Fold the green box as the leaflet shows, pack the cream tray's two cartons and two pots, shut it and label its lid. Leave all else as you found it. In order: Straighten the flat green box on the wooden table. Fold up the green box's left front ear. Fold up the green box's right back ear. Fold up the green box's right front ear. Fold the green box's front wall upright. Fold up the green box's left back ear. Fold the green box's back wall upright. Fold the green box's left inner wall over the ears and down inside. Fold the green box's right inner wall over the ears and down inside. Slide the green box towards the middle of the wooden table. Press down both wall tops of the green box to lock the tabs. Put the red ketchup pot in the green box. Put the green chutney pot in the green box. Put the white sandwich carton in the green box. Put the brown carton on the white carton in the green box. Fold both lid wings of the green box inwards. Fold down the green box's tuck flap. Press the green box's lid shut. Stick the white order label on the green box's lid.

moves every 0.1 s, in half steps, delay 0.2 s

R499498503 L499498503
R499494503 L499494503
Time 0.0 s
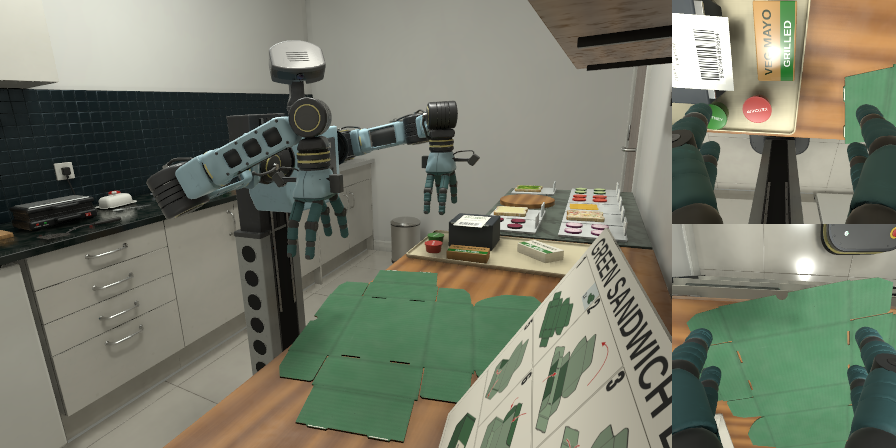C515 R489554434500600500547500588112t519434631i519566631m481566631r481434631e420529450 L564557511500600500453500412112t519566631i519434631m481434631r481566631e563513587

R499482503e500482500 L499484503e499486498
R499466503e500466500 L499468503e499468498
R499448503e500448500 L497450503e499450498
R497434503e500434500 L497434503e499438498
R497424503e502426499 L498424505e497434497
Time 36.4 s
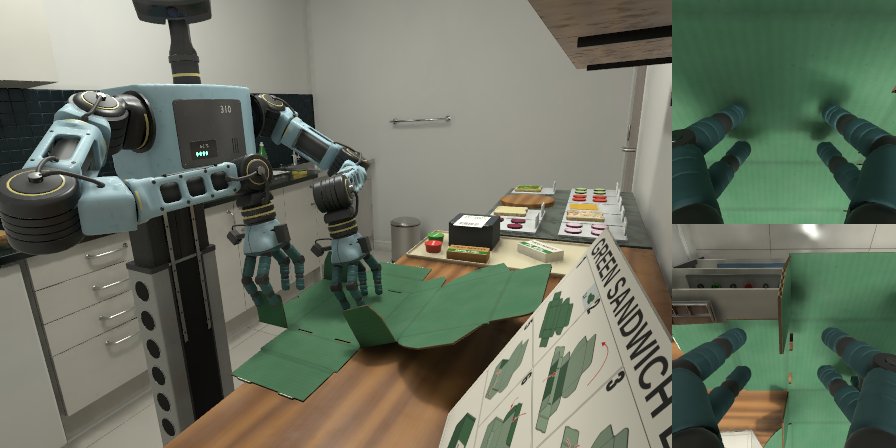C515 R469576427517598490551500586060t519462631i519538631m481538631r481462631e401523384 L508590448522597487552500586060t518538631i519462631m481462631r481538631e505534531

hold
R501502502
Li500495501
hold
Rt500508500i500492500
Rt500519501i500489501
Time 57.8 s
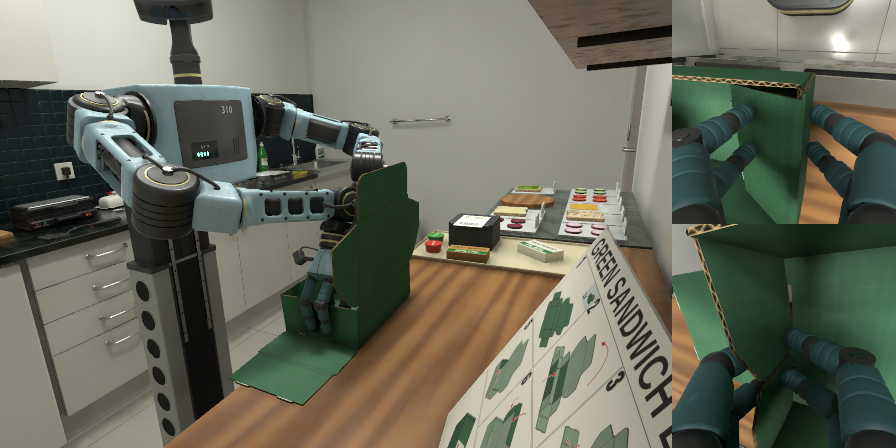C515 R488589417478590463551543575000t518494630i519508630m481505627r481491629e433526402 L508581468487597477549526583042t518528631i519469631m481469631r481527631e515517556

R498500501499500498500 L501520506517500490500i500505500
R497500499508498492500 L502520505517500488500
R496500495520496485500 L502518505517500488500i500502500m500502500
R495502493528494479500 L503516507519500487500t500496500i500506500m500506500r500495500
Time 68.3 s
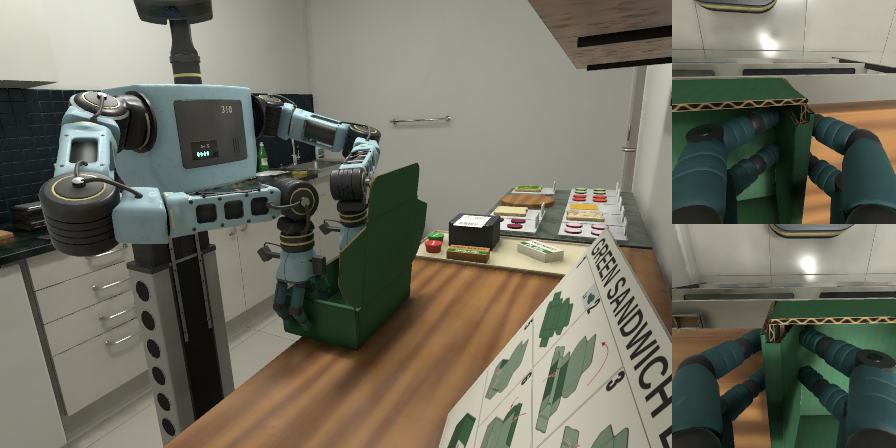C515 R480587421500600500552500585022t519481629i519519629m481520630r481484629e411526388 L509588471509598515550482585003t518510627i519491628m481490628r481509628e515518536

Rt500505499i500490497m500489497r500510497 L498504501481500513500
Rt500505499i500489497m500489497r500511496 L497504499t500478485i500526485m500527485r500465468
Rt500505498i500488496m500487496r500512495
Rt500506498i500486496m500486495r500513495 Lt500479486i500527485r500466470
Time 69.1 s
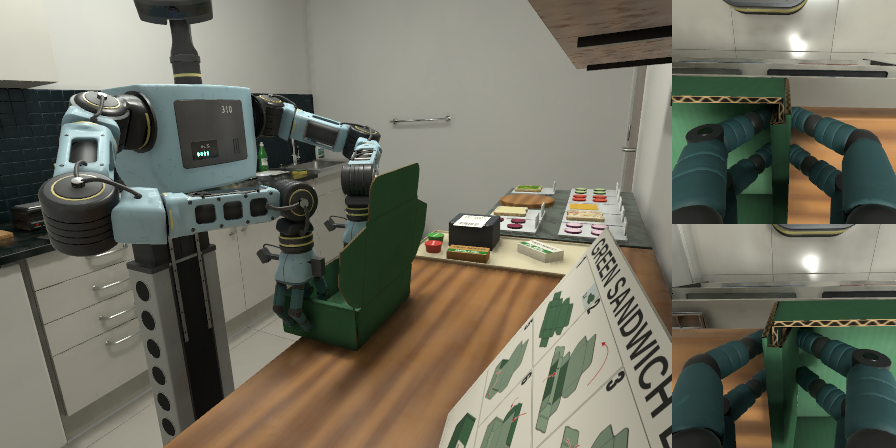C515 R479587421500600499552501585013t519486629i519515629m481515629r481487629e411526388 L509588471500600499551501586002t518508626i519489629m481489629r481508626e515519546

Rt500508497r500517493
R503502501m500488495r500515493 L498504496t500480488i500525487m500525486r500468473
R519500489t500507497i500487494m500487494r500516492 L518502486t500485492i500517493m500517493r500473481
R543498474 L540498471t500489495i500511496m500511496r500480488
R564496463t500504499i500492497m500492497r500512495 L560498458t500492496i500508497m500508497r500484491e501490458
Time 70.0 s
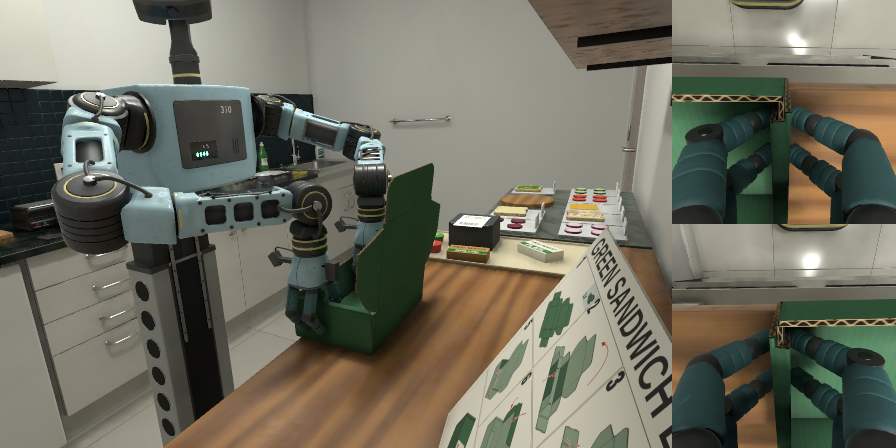C515 R487588415499600499552502585005t519489628i519510627m481511628r481490628e416526390 L517588466499600500551500586004t518509627i519488629m481488629r481509627e515518541

R574504459i500499500m500499500 L571506453t500498499i500503499r500493497
R556508469i500500499m500500499r500504498 L555508465m500502499
R534510483t501500500i500501500 L532512479i500502499r500494497
R516514493m500501500r500504499 L513516490t500498500
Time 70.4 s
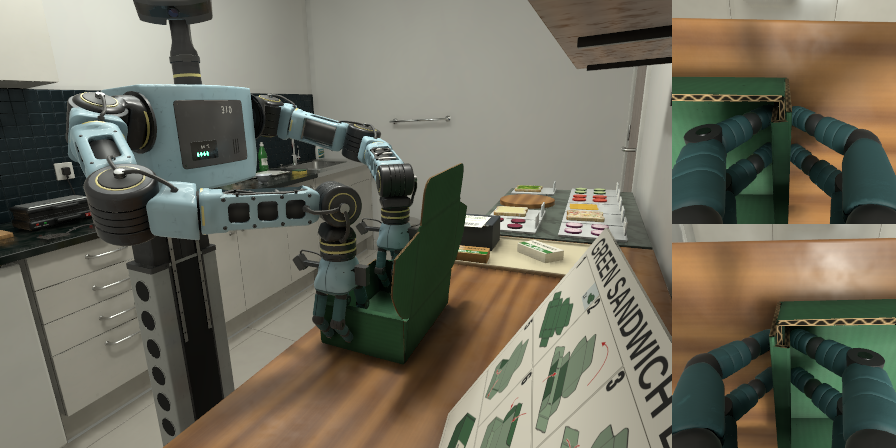C515 R498588408499600499552502585007t518488628i519511628m481512628r481489628e425525394 L529588459499600500551500586005t518510627i519488629m481488629r481510628e514518532

R506516499t501503500i500497500m500497500r500507499 L505520496t500499500r500495498
R503514501t500503500
Li500502500m500502500r500496499
hold
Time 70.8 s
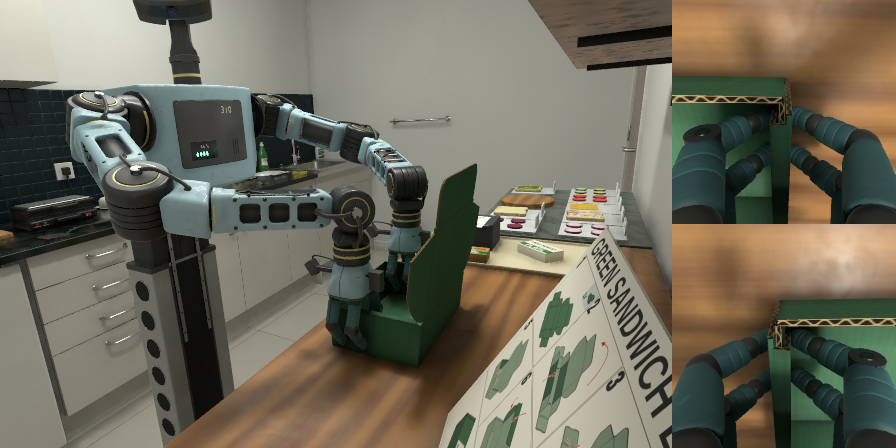C515 R503589406499600499552502585008t519488628i519512628m481512628r481489628e428524397 L533589457500600500551500586006t518510628i519488629m481487629r481509627e513518529

hold
R502504504t500501500i500499500m500499500r500504499 Lt500499500i500501499m500501499r500498499
R502502504t500501500i500499500m500499500r500501500 L497502499t500499500i500500499m500500499r500499500
R502500504t500498500i500502500m500502500r500498500 L497500499t500502500i500498500m500498500r500502500
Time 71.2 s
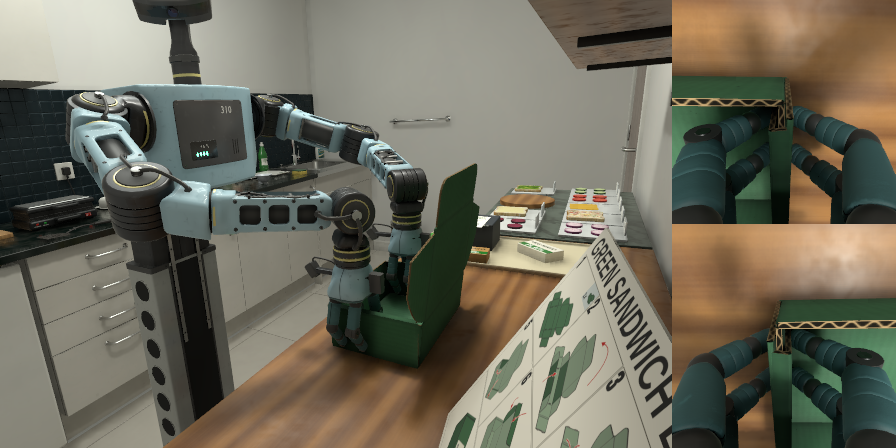C515 R503590406499600498552502585006t519489629i519511628m481511628r481490629e428525397 L533590456500600500551500586006t518510628i519487629m481487629r481509627e513518528

R502496504t500496500i500504500m500504500r500496500 L497496499t500504500i500496500m500496500r500504500
R499492503t500492501i500509501m500509501r500491501 L498492501t500508501i500492501m500492501r500508501
R498484501t500490501i500509502m500509502r500489501 L498484501t500510502i500492501m500492501r500511502
R498466496505500498500t500492501i500508502m500508502e498482490 L502466499495500502500t500509503i500493502m500493502r500509503
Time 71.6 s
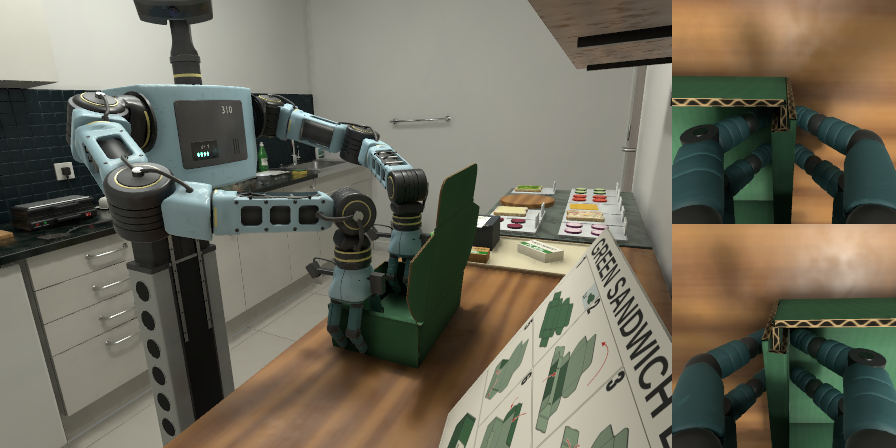C515 R503590406499600499552502585010t519486629i519513629m481513629r481487630e428525397 L533590456500600500551500586010t518512628i519486629m481486629r481512628e513519528

R501448493510500493500 L507448497490502507500
R513424485516500491500t500498501i500504501m500503501 L518424492484502509500i500497501r500503502
R525408478519498489500 L531408486481502511500t500501500r500502501
R532406468520500487500 L542408486479500512500m500499500
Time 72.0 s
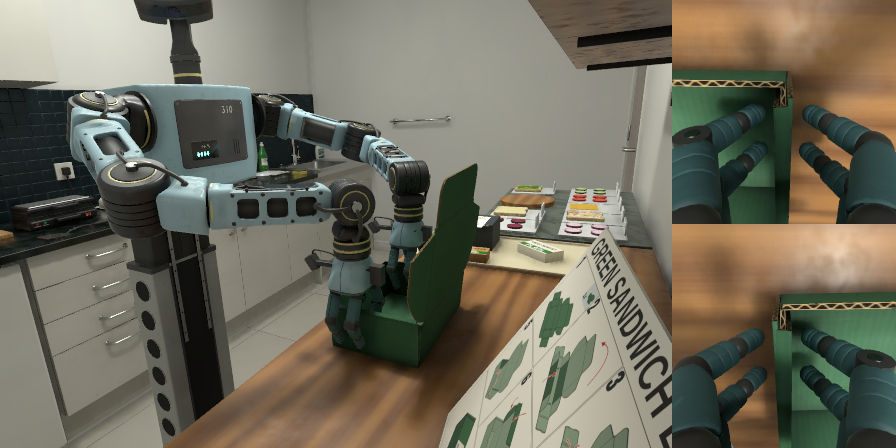C515 R503585405501600502552498585029t519477630i519522631m481522631r481477630e427523395 L534585456498600497551504586029t518523631i519477631m481477631r481522630e514517530

R531422462520500487500m500501500 L548422490478500514500t500501500r500501500
R519454454520500487500 L550454504480500513500
R507486451517500488500 L547486517481500511500
R499512463512500493500r500500501 L534512518
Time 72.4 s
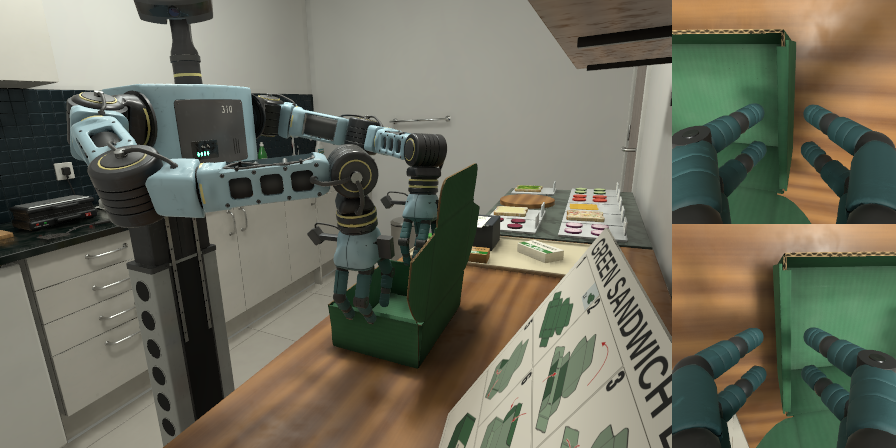C515 R508572400507599513551485585032t519476631i519524631m481523631r481476630e427518393 L540571453491599486551517584031t518523631i519476631m481476631r481523631e515513532

R497526479 L518526512493500503500e499508503
R497530493 L505530507
R497532499 L500532504
R496532502 L499530503
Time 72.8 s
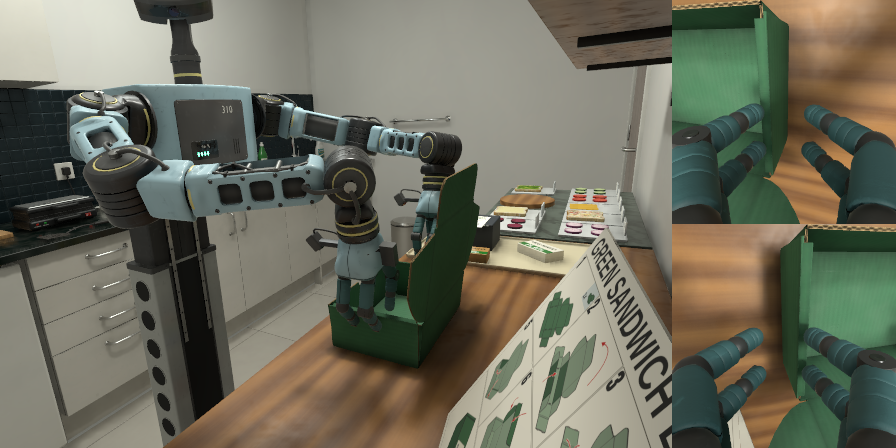C515 R509573395511597519550478583032t519476631i519524631m481524631r481476631e426518392 L545573455487597479550524583031t518524631i519476631m481476631r481524631e516514534

R496532502 L499532503
R498532501 L498532501
L498532501
Rm500499501
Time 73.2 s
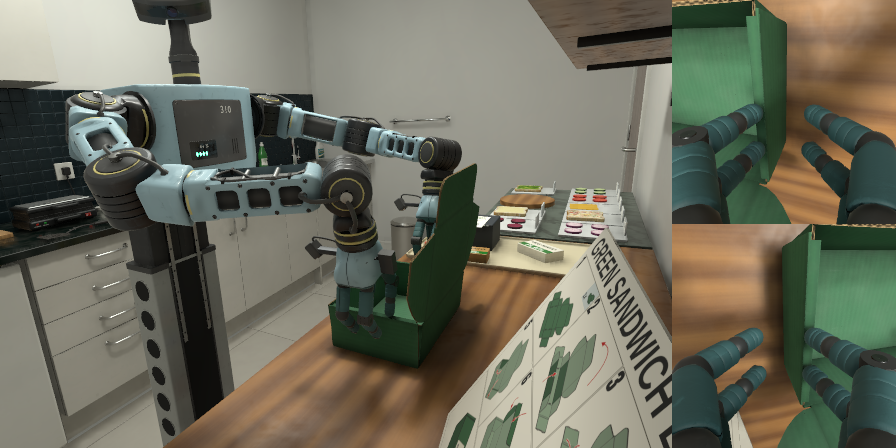C515 R509575395513597520550476583032t519476631i519524630m481524631r481476631e426519393 L545575455487597478550526583032t518524631i519475631m481475631r481524631e515514534

Li500502501
Ri500499502 Lm500502501
Ri500498502
hold
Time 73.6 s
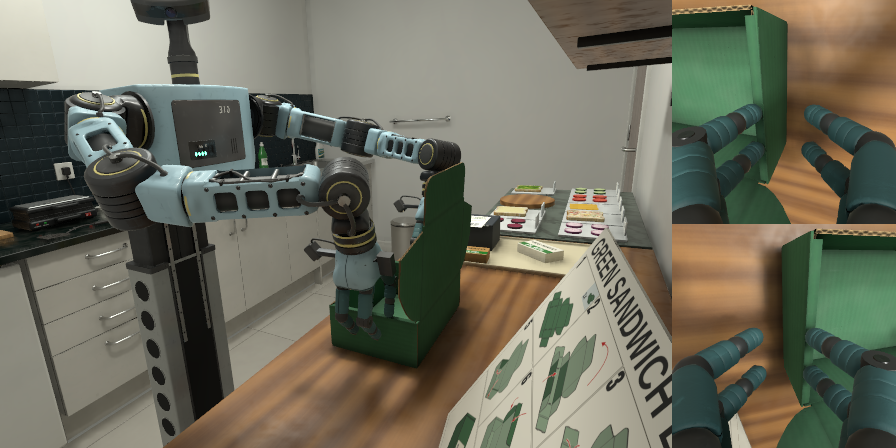C515 R509575395513597521550475583033t519476631i519525630m481525630r481476631e427520393 L545576455487596477550527582033t518524631i519475630m481475630r481524631e515515534

R501526497m500498502 Li500503502m500503501
hold
R502516499 L500518500t500511500i500492502m500491502r500511500
R501496502m500497501 L501498502t500514500i500485501m500485501r500514500
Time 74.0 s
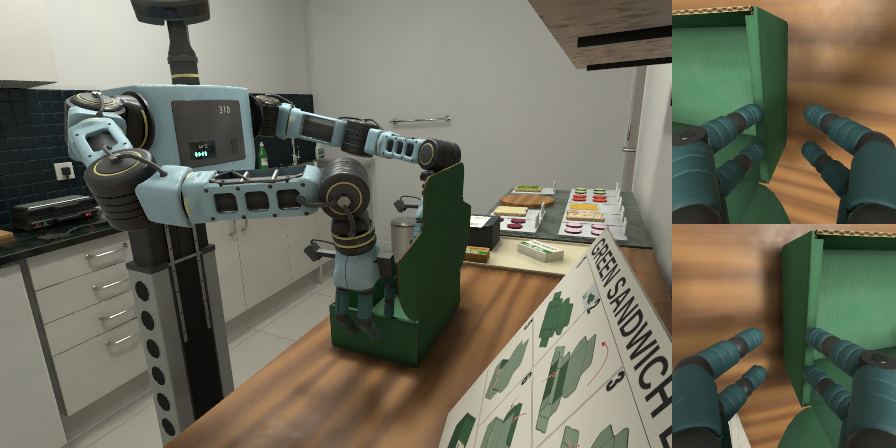C515 R509576395513597521550475583033t519476631i519525631m481525631r481476631e427520393 L545576455487596476550527582033t518524631i519475630m481475631r481524631e515515534

R501470502i500497501 L501470502i500483501m500483501
R499438503e499468487 L499436498i500484501m500484500
R478414505499500498500 L490410502i500493500m500493500
R427412517501502493500i500501500m500501500 L470406517i500501499m500501499
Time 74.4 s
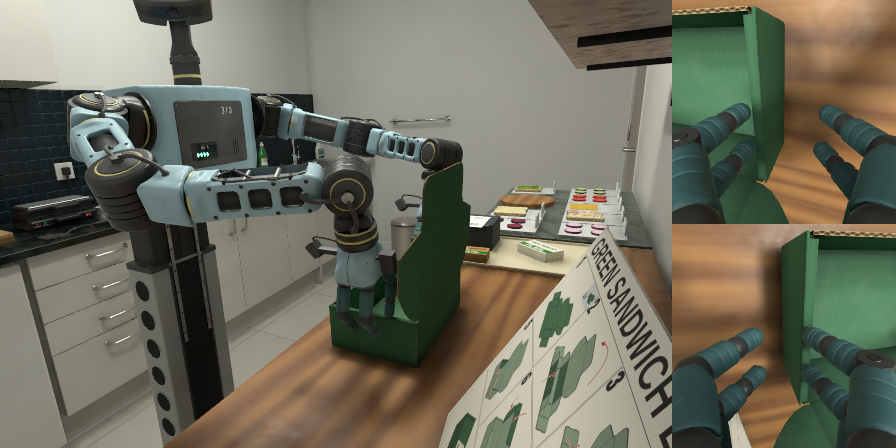C515 R509574395512597520550477583031t519476631i519523632m481523632r481476631e426520393 L546574456487597478550526583058t518537631i519462632m481462632r481536631e515515534

R381424526503504488500i500502499m500501499 L454416529
R348438532506504484500m500502499 L447426534
R336446531508504483500m500501499 L445434535i500502500m500502500
R333448532508504483500 L445438535e507476541
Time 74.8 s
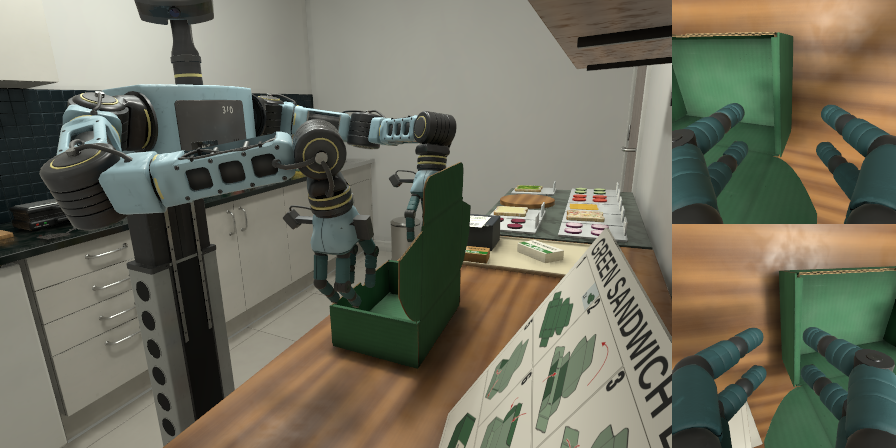C515 R499561397517597520551474582031t519476631i519523632m481523632r481476631e417516386 L542560458488597479550525583061t518538631i519461631m481460631r481537631e517510539

R332448535508504483500 L445438535
R331448537508504483500 L444436536
R350454536507502486500 L449444533
R396468526 L465460524
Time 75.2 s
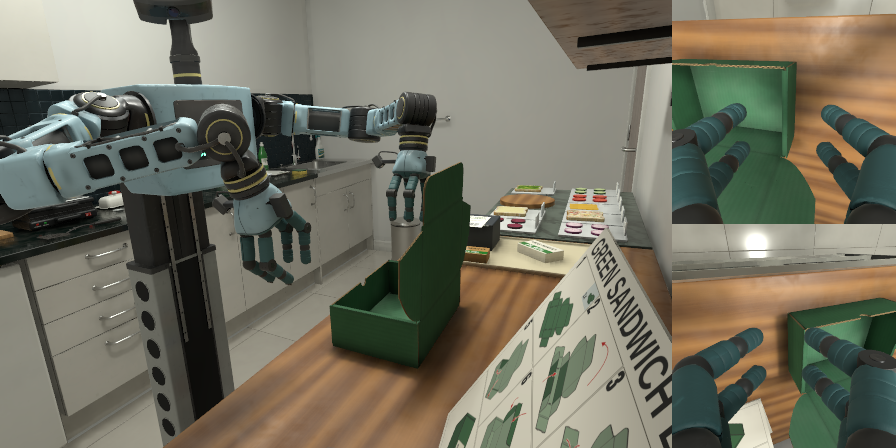C515 R474553401527593523550466580032t519476631i519524631m481524631r481476631e388513379 L534550463488597479550524583059t518538631i519462631m481462631r481537631e518506547

hold
hold
R496500502
hold
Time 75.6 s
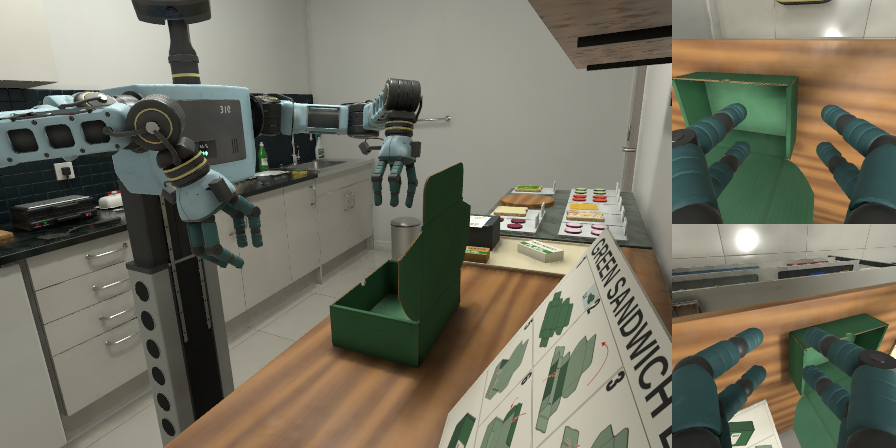C515 R458548405533591524548462579032t519476631i519524631m481524631r481476631e365501381 L528544466488597479550524583059t518538631i519462631m481462631r481537631e518504551

hold
hold
hold
R496498502 L497500503
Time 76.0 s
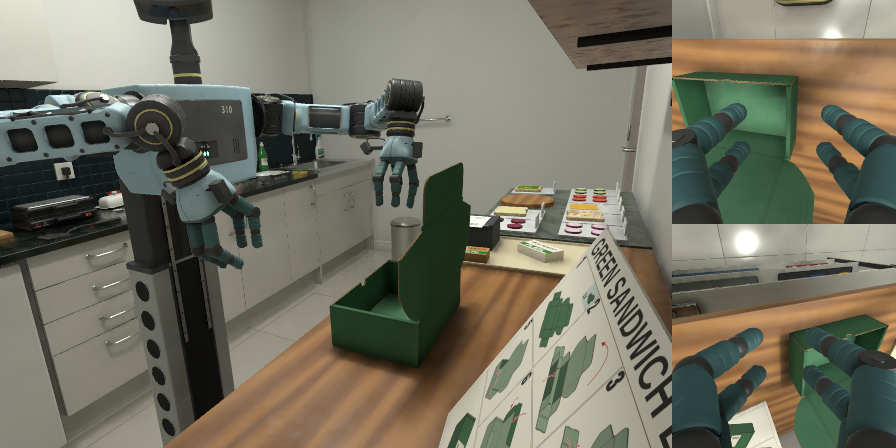C515 R458548405532591525548462579032t519476631i519524631m481524631r481476631e364501382 L528544466487597479550524583059t518538631i519462631m481462631r481537631e518504551

hold
R496498502
hold
R497500503
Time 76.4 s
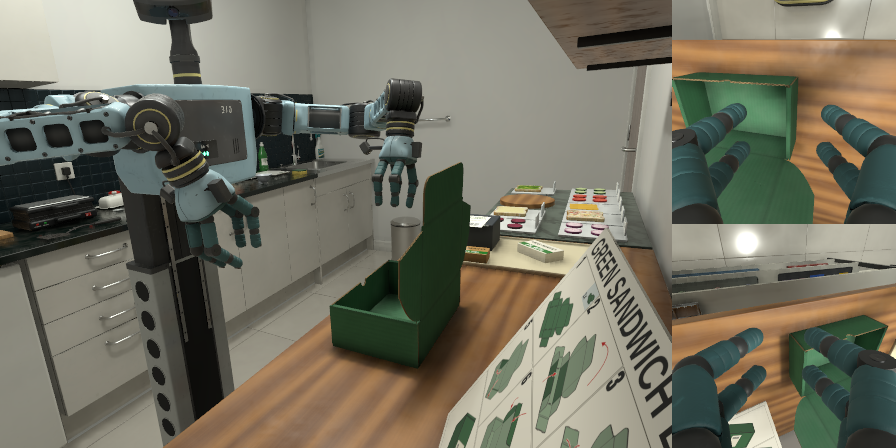C515 R458548405532591525548462579032t519476631i519524631m481524631r481476631e364500382 L528544466487597479550524583059t518538631i519462631m481462631r481537631e518504551

hold
L499500503
hold
B503506493
B508518480
